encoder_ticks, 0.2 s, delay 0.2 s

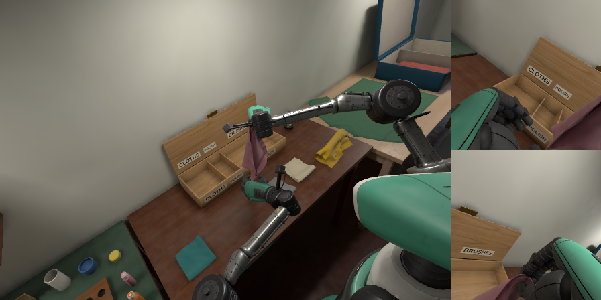R joints 140 19 -122 85 69 -87 99, 635 -147 1173, 33 -27 -90, 70 -57 43, 0, tips 15 46 122, 21 56 126, 4 53 124, -12 50 122, -28 52 109. L joints 76 23 -81 113 5 -88 154, 559 -58 1012, 65 -60 -47, -67 -74 1, 27, tips 15 -27 124, 21 -69 125, 4 -69 125, -12 -70 122, -28 -72 109. Torso joints 236. Base. Camera 97 329 1692, 65 -40 -65, -62 -77 -15
3646,2260,661,3021,2836,1061,3170,0,15,46,122,21,56,126,4,53,124,-12,50,122,-28,52,109,2915,2312,1128,3333,2101,1041,3797,27,15,-27,124,21,-69,125,4,-69,125,-12,-70,122,-28,-72,109,236,0,0,2048

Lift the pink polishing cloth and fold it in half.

3646,2259,661,3020,2836,1061,3170,0,17,59,116,20,44,121,5,52,123,-12,50,122,-28,52,109,2899,2242,1140,3234,2077,1058,3787,27,15,-25,124,21,-68,125,4,-68,125,-12,-69,122,-28,-71,109,236,0,0,2048
